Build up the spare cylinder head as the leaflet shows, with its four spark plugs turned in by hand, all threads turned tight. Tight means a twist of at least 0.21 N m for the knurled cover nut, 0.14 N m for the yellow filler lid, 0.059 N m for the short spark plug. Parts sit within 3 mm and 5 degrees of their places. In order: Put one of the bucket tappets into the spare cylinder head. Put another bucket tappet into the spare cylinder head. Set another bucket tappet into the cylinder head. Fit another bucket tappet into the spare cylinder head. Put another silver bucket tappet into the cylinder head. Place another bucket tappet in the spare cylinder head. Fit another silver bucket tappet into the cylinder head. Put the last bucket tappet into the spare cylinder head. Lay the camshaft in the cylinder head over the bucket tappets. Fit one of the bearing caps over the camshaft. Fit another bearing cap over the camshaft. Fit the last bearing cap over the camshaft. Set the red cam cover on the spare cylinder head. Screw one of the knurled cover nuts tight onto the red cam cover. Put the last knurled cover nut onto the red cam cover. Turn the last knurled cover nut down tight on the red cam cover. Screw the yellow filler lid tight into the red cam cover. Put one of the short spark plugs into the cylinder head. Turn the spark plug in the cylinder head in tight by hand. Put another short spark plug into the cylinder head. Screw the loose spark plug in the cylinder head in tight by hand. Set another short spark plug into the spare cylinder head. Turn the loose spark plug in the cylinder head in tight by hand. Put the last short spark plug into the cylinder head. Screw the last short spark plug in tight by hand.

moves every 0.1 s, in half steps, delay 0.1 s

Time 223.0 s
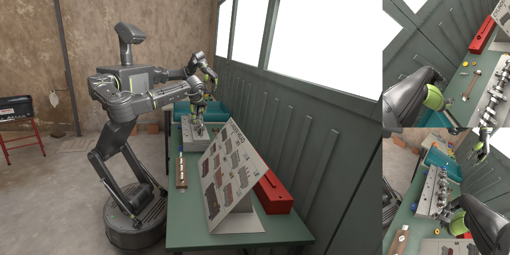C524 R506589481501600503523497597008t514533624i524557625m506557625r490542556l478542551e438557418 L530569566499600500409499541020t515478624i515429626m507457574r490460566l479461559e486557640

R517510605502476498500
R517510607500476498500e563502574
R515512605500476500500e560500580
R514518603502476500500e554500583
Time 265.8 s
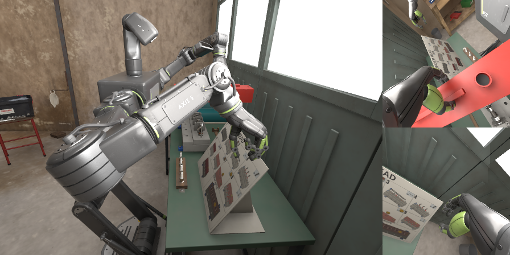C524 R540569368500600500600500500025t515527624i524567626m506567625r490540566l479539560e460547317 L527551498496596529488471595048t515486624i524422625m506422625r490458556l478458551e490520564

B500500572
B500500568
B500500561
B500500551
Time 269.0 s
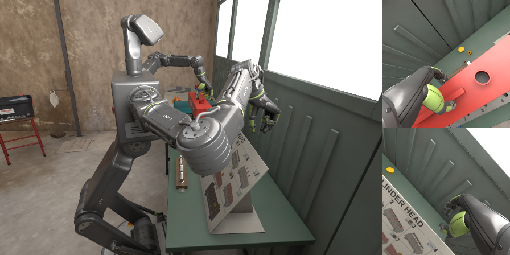C524 R561569408500600500594500534025t515527624i524567626m506567625r490540566l479539560e506547335 L517582546471596498405471491048t517486624i523422625m506423625r490457556l478458551e439529580

L498492499
hold
L498496499
L498506499501504498500
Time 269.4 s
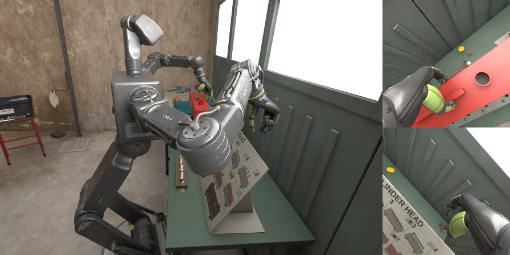C524 R561569408500600500594500534025t515527624i524567626m506567625r490540566l479539560e506547335 L517582546472596498405472491048t515486624i523423625m506423625r490457556l478458551e439529580

L498518499502506497500
L497530500502506497500
L498536499
L498540499
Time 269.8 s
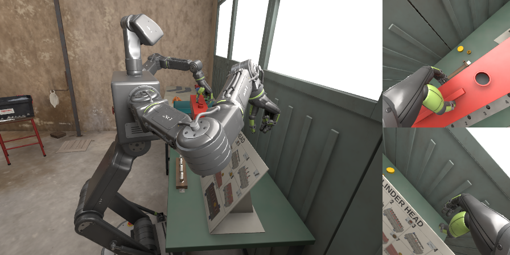C524 R561569408500600500594500534025t515527624i524567626m506567625r490540566l479539560e506547335 L517588546474597500404474495048t515486624i523423625m506423625r490457556l478458551e438531581

L498538499
L498532499
L498524499
L498510499
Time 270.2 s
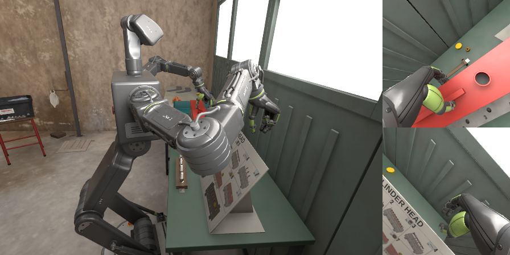C524 R561569408500600500594500534025t515527624i524567626m506567625r490540566l479539560e506547335 L517597546474597500404474495048t515486624i523423625m506423625r490457556l478458551e439535582

hold
hold
hold
hold
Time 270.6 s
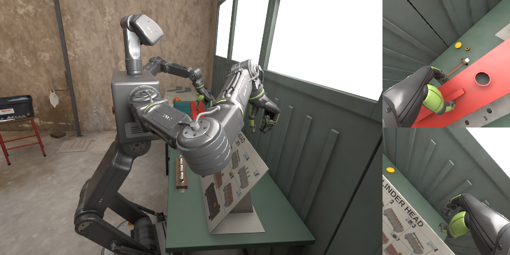C524 R561569408500600500594500534025t515527624i524567626m506567625r490540566l479539560e506547335 L517599546474597500404474495048t515486624i523423625m506423625r490457556l478458551e439536582

hold
L497492498t501468492m500517495
hold
hold
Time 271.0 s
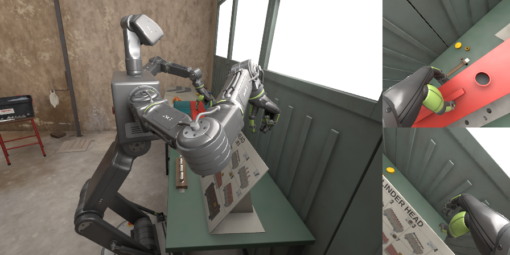C524 R561569408500600500594500534025t515527624i524567626m506567625r490540566l479539560e506547335 L517599546474597500404474495048t515486624i523423625m506423625r490457556l478458551e439536582

hold
L500494497499498502500
L500496497
L498498496500498500500
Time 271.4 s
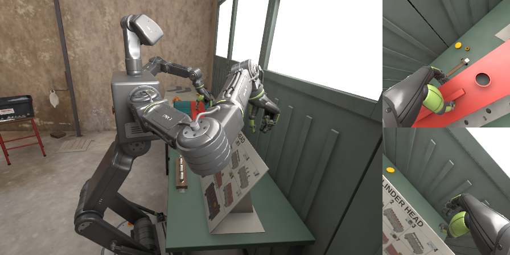C524 R561569408500600500594500534025t515527624i524567626m506567625r490540566l479539560e506547335 L517599546474597500404474494048t515486624i523423625m506423625r490457556l478458551e439536582

L497498498498496499500
L497500500
L497502500
L498504499
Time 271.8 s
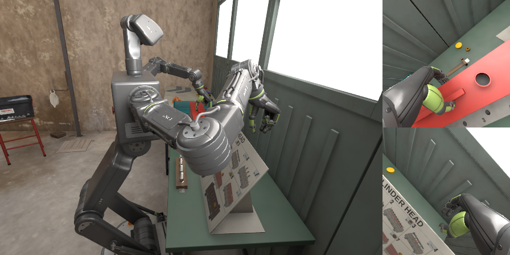C524 R561569408500600500594500534025t515527624i524567626m506567625r490540566l479539560e506547335 L517600545475597498404475492048t515486624i523423625m506423625r490457556l478458551e439536582

L498504499e503496500
L498504499e507494498
L498502499
L498502499
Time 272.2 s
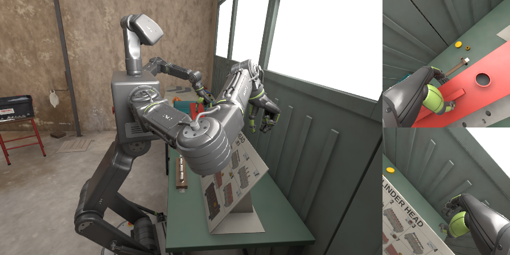C524 R561568408500600500594500534025t515527624i524567626m506567625r490540566l479539560e506547335 L517602545475597498404475492048t515486624i523423625m506423625r490457556l478458551e439536582

L498504499
L498504499
L498508499
L496512499
